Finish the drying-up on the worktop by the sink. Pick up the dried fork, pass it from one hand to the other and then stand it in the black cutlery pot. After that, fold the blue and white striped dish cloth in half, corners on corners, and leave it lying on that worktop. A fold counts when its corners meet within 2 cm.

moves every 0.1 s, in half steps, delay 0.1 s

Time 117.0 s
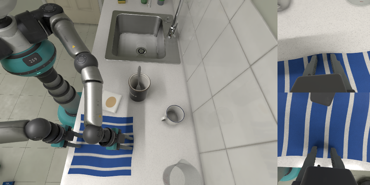C562 R442675275526596499496500400032e367587266 L503672272556583497496500400028e455611339

L500506502500500500493
R500508500
R498508500500500500490
R498508498500500500493
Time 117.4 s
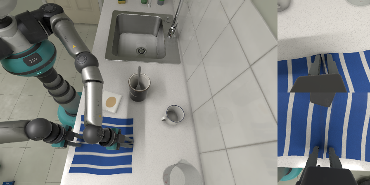C562 R443675275526597499496500400022e368587266 L503672273557582497496500400015e456611339

R498508498
hold
R498508498500500502493 L498506500502498502494
hold
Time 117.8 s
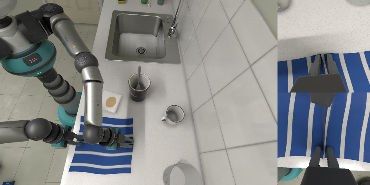C562 R443675275527596499496500400015e367587266 L503672273557582497496500400015e456611339

L498506500500500502500
hold
hold
hold
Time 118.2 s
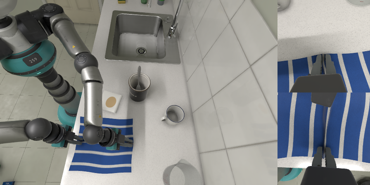C562 R443675275526596499496500400007e367587266 L503672272556583497496500400008e455611339

R498506498500500502495 L500504502502500502495
hold
L498504500500500500500
R498506500
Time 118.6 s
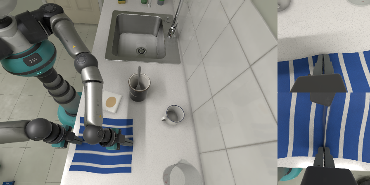C562 R443675275526597499496500400002e368587266 L503672273556583498496500400002e455611339

R498506500500500500500
hold
hold
hold
R498494498496500501500 L501492496496500501500
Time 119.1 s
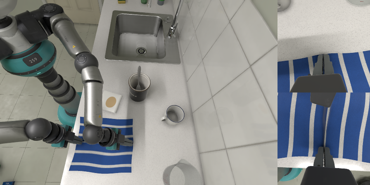C562 R443675275526596499496500400002e367587266 L503672273556583498496500400002e455611339

R499476494487500502500 L501476494491500503500
R502450488480500501500 L504450489486500502490e524462514
R503430482471500501500 L503430480482500501500
R507422473467500502500 L507422473480500501500
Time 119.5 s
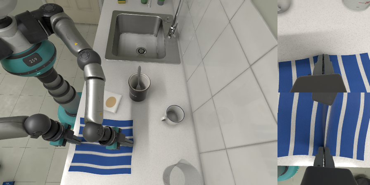C562 R443669273526596491496491400002e368582267 L503666271556583493496494400002e459607341

R508422467467500502500 L509424469480500501500
R510418463469500501500 L512420464480500501500
R508420465469500501500 L510424463480500501500
R509436473473500502500 L511438471482500501500
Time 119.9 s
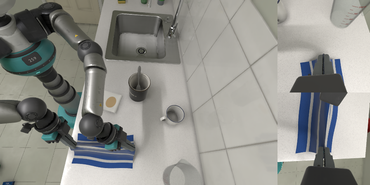C562 R444654268525592470497470405002e369571272 L505651266555581481496480402002e461599343

R510456488479500503500e511476528 L512458488486500500500
R507490515492502501500 L509492518496500499500e524488526
R505520541506502499500 L505520543504500499500
R504532558514500498500 L504530558508500499500
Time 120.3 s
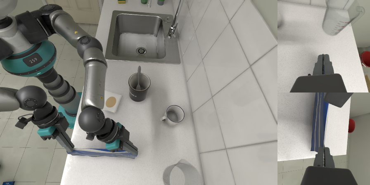C562 R446643264524586455497454411002e371565278 L507640263555579473496470405002e462595346

R503538565518498499500 L503536565512500502500
R503538567518498499500 L503536567512500500500
R501538567520500499500 L501536567512500500500
R503540567522500500500 L503538565514498500500
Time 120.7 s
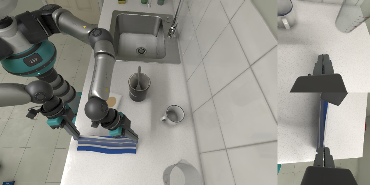C562 R447650278525591466497465406002e375568277 L508647276555580478496477403002e471595357

R503542565522500500500 L503540563516498501500
R503544565522500500500 L501542563516500501500e517504531
R503546563523500498500 L502544561516500499500e514504527
R502550559523500498500 L502546559514500498500e512510522
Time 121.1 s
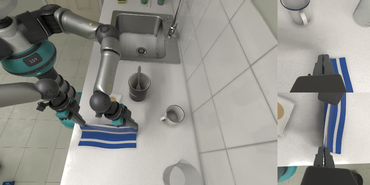C562 R448659293525595481496482402002e379573276 L508656291555582488496488401002e476597365

R501550553522500500500 L501550555514500500500
R502546545518500499500 L502546547512500500500
R502540535512500500500e516520501 L502540535508500499500
R500530522 L499528520504500501500
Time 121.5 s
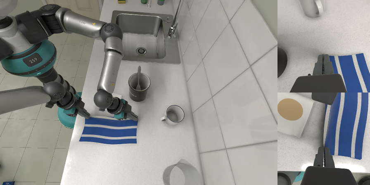C562 R448670305526597496496497400002e382581275 L509666303556583496496498400002e479600370

R500518512502500498520 L500516512502500500520
L501508504
R500502500500500500500
L498500500
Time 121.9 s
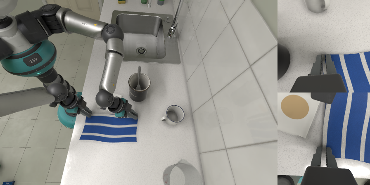C562 R448674308526597499496500400010e385582276 L509671306556583498496500400009e479602371

hold
hold
R500496498 L500498498
R500484498 L498486498
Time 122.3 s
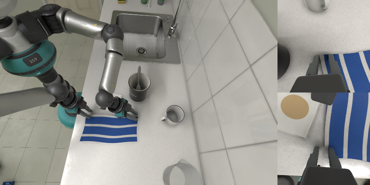C562 R448674308526597499496500400022e385583276 L508671306556583498496500400022e479602371

R498468498500500500505 L494468497500500500505
R493444491 L490444490
R489424482500500500514 L483428481500500500511
R485416469 L475422467e484456475
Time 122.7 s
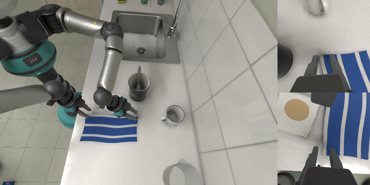C562 R448667307526597499496500400027e382579275 L507664305556583498496500400027e479598371

R485418459500500500511 L473424459500500500511
R486420453 L474426453
R487426455500500502505 L475432455500498500505
R490444466e470482499 L479450466
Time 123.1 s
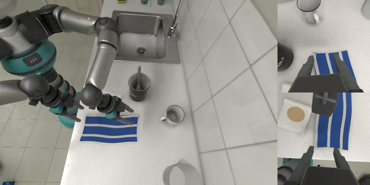C562 R445651300526596499496500400047e370572273 L502649298556583498496500400047e475590365

R494464479e480486501 L487468480500500500500
R498484489500500500500e490494500 L495486491
R500496498
hold
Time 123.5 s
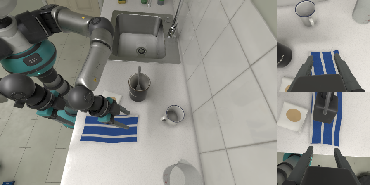C562 R443640293526597499496500400050e365570272 L498639291556583498496500400050e471587359

hold
L500500500
hold
hold
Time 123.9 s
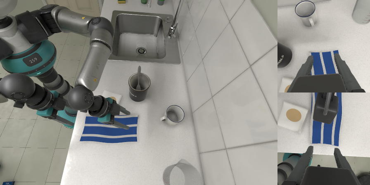C562 R443640293526597499496500400050e365570273 L498639291556583498496500400050e471587359

hold
hold
hold
hold
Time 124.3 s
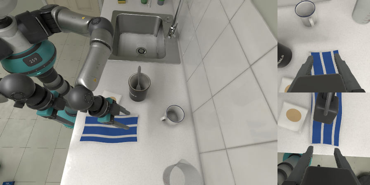C562 R443640293526597499496500400050e365570273 L498639291556583498496500400050e471587359

done
